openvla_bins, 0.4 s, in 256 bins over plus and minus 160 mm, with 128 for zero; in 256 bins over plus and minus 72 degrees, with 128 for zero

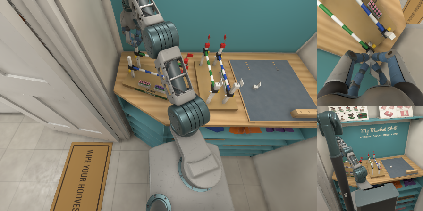R -123 -336 736, -1 49 87, -93 -32 17, 17, tips 0 -17 157, 21 0 156, 0 19 158, -17 0 157. Base. Camera 673, 0 -50 -87

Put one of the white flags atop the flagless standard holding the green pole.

131 133 133 127 128 128 4 128 128 128 128 128 128 128 128 128 128 128 128 128 128 128
